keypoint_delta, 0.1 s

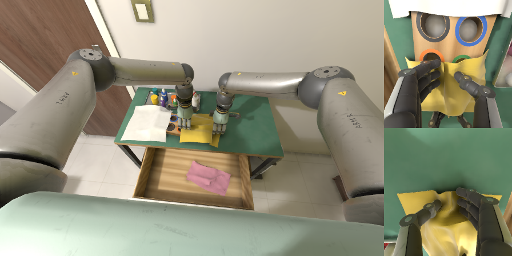R 144 671 453, 0 100 -1, -10 -1 -100, 31, tips 0 -22 144, 23 25 146, 0 26 146, -23 31 147. L -30 641 463, 1 100 -1, 18 1 98, 26, tips 0 21 144, 23 -23 146, 0 -23 146, -23 -22 146. Base. Head 5 56. Camera 1489, 0 83 56, 100 0 0

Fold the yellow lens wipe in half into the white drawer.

R500501501500501495501501506t500502499i500497500m500497500r500492499 L500501500499500495501500507t500497500i500503500m500503500r500503500 B500500500
